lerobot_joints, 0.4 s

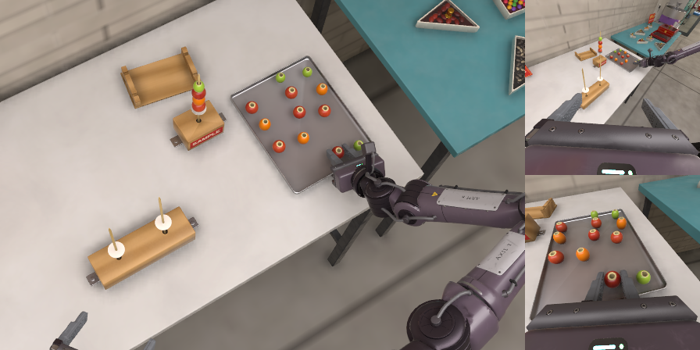R joints 61 100 -107 111 9 -33 -77, 442 -554 842, 71 -38 -59, -48 -88 0, 29. L joints 84 65 -57 113 -60 30 -95, 488 101 1174, 21 -81 -55, -95 -29 8, 110. Torso joints 703. Base. Camera 253 191 2405, 17 -35 -92, -78 -62 9
{"right_j1.pos": 60.6, "right_j2.pos": 100.3, "right_j3.pos": -107.5, "right_j4.pos": 111.1, "right_j5.pos": 9.3, "right_j6.pos": -33.3, "right_j7.pos": -77.4, "right_grip.pos": 27, "left_j1.pos": 84.2, "left_j2.pos": 65.0, "left_j3.pos": -56.8, "left_j4.pos": 112.7, "left_j5.pos": -60.5, "left_j6.pos": 30.0, "left_j7.pos": -95.2, "left_grip.pos": 100, "t1.pos": 702.7, "forward.pos": 0.0, "left.pos": 0.0, "turn_left.pos": 0.0}

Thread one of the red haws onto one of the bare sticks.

{"right_j1.pos": 61.8, "right_j2.pos": 103.2, "right_j3.pos": -105.0, "right_j4.pos": 113.7, "right_j5.pos": 5.0, "right_j6.pos": -33.2, "right_j7.pos": -76.7, "right_grip.pos": 24, "left_j1.pos": 84.2, "left_j2.pos": 65.0, "left_j3.pos": -56.8, "left_j4.pos": 112.8, "left_j5.pos": -60.4, "left_j6.pos": 30.0, "left_j7.pos": -95.2, "left_grip.pos": 100, "t1.pos": 702.8, "forward.pos": 0.2, "left.pos": 0.0, "turn_left.pos": 0.0}
